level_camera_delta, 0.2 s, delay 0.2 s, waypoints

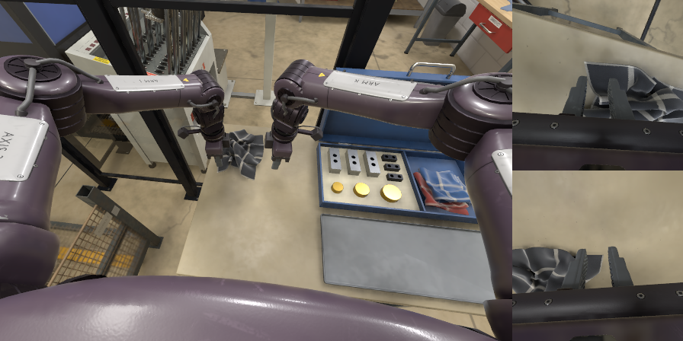R 60 541 402, -10 99 1, -2 1 -100, 26. L -128 594 451, 0 100 0, -5 0 100, 26. Base. Head 7 56. Camera 648, 0 83 56, 100 0 0

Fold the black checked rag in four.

R499500500500500500501 L500520500500501500501 B500500500
